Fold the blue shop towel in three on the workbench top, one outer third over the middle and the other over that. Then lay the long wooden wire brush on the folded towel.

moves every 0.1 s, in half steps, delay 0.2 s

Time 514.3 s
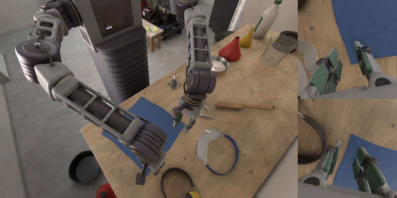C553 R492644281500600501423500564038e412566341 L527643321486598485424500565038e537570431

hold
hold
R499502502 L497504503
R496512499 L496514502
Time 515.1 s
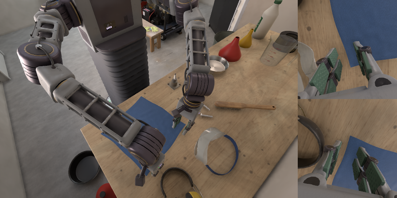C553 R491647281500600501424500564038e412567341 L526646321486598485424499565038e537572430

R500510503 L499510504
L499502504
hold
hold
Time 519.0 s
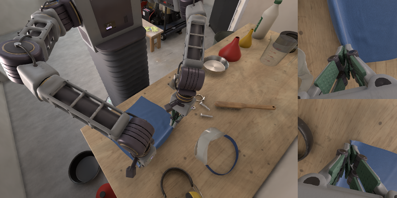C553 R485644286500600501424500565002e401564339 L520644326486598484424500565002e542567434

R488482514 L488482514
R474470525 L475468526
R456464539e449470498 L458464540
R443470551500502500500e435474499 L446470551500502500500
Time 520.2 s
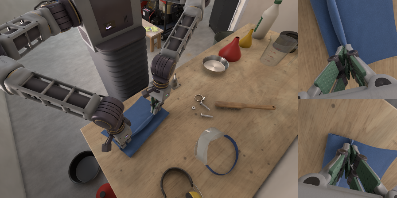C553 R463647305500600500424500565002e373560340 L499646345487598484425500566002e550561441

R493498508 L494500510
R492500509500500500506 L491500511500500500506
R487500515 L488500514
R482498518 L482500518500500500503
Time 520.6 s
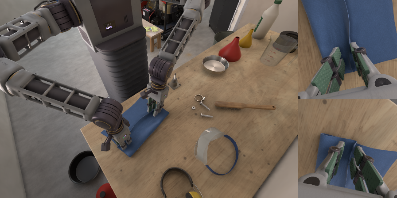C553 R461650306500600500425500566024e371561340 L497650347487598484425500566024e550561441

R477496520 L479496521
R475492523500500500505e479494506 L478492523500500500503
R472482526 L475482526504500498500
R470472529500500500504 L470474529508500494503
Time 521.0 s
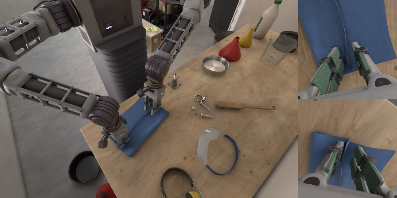C553 R458650309500600500425500566027e367561341 L494650350487598484424500566030e550561441

R460470537 L459472539513502488500
R451472545 L450476546517500486500
R450480546 L450484546517500486500
R455488543 L454490542513500488500
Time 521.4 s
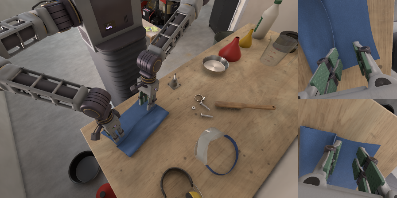C553 R451646315500600500425500566037e358560344 L487646356491599490425500566036e547556440

R466494534 L466496534508500494500
R475494526 L475498526504500498500
R487496515 L487498515
hold
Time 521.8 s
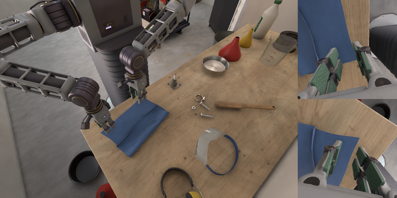C553 R441644324501600500425500566037e347562349 L477644364500600499425500566036e541552435

R499498504 L500498503500500500500
hold
hold
hold
R500508503 L500508506
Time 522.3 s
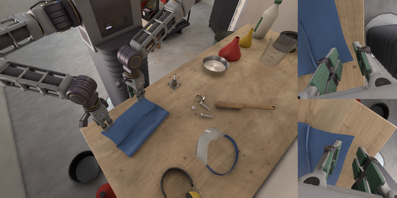C553 R440644326500600501425500566037e345563350 L476644365500600500425500566036e540552435

R500520503499498502500 L502520507e495510493
R500528503 L502530507500498500500e494514492
R502530501 L502530504e494516492
R500528503 L502528504
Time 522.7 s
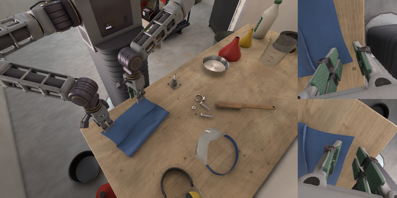C553 R440647326499600500424499565037e345563350 L476647366500600500424500566036e540553435

R500516503 L500516503
R500506503e505496497 L500508503
R500502503500500500494e505494497 L500506503500500500494
R503502500 L504506501
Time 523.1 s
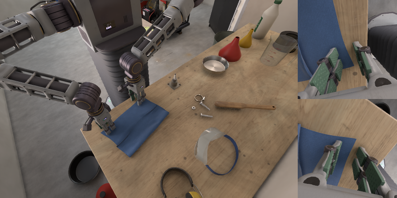C553 R440652326500600500424500565037e347564349 L476652366500600500424500565036e540555434

R504502498501500498486 L506504500502500501488
R506502500 L507504498
R506502500502500501492 L506506500502500501492
R507502498 L508506499
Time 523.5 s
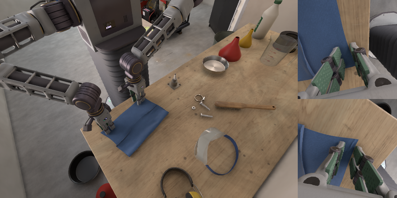C553 R441652325501600500424501565022e347563349 L477652365501600500424501565023e539555434

R507502498502500501492 L508506499500500503492
R507502495500500500493 L510506498
R505502497 L507506498
L506506500500500500500
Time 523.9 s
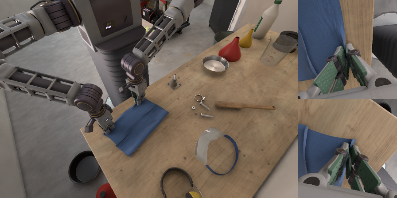C553 R442652324500600500424500565005e349563348 L478652364500600500424500565006e540556434

R502502501
R502502501500500500495 L503506503500500500495
hold
hold
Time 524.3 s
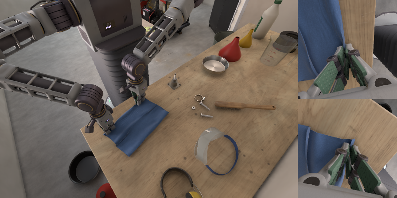C553 R442652323500600500424500565006e350563347 L478652364500600500424500565004e540556434

hold
R500500503 L502504504
R503496503 L506498502
R506488500 L508492499
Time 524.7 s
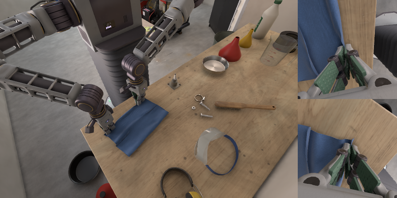C553 R443652323500600499424500565002e350563347 L478652364500600500424500565002e540556434

R507476498 L508480499
R507466498 L507468498
R510462495 L510462495
R511464494 L512464492
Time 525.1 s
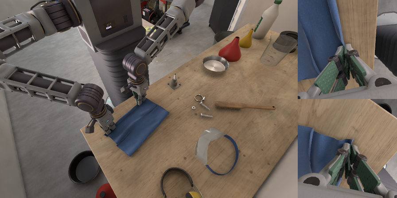C553 R444650322500600500424500565002e351562347 L480650363500600500424500565002e541555434

R510478495 L510478495
hold
L500498503
hold
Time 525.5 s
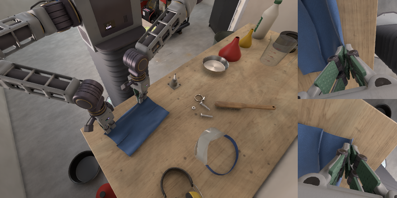C553 R446644321500600500424500565002e352561347 L482645361500600500424500565002e541553435

R500494503 L500494503
R508484497 L510486495
R519474487 L522476487
R534470476e541480486 L534470476
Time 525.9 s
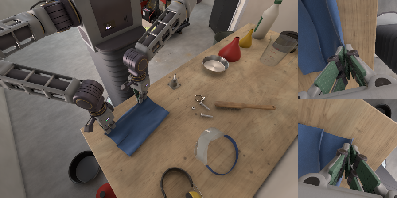C553 R446644320500600500424500565002e352561347 L482644361500600500424500565002e541553435

R544472467 L543470468
R554480459500500500500 L551480459
R558492454 L559492453
R560506451 L560508451
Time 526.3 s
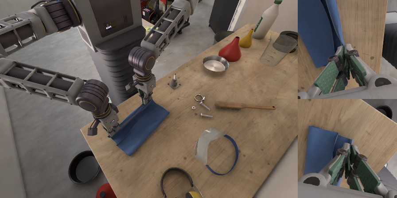C553 R453639314500600500424500565002e359557344 L489639355500600500424500565002e542552436

R558518454 L556520456
R546530465 L546530465
R535534475e555512492 L536534473
R523532485 L524532484
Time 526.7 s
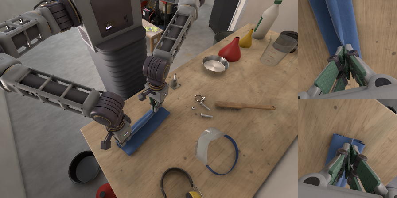C553 R466642303499600501424499565002e373558340 L502642344500600501424499565002e541557434

R515526492498500499510 L515526492498500499510
R508514497 L508514497
R505504497500500500517 L505504497500500500522
R505498497 L507498498
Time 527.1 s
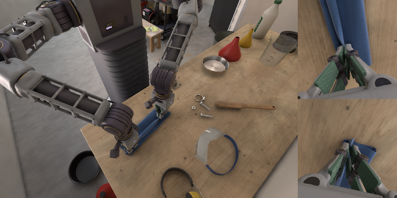C553 R470649300500600500424500565012e382560339 L506649340500600501424500565006e539563432

R508498497500500500506 L508498497
R514498493 L514498493
R518498489500500500503 L518498489497500500506
R521496484 L521496484
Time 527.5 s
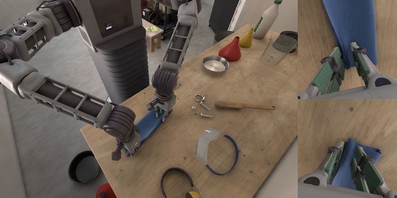C553 R472649298500600500424500565027e384561339 L508649339500600501424500565024e538564431

R523494485 L520496486500500500500
R515494492 L514496493
L506496500
hold
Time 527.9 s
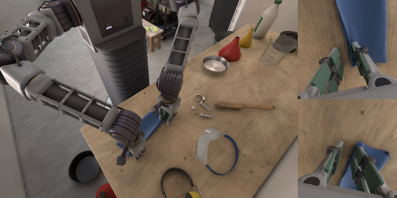C553 R476649295500600501424499565030e389562338 L512650335500600501424499565030e537566430

hold
hold
R502490501 L507478504
R500482500500500500504 L519458503500500500505
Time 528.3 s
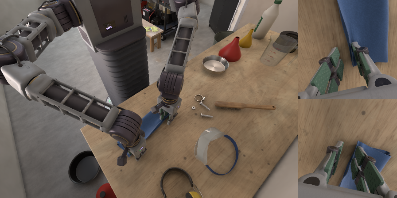C553 R476649295500600501424500565030e390562338 L512649335500600500424500565030e536566430

R500472500 L537442506499494502500
R498470499500500500504 L551440512499484502508e517472514
R497466497 L563442512496466502500
R495466496497500500503 L566452512496452502503
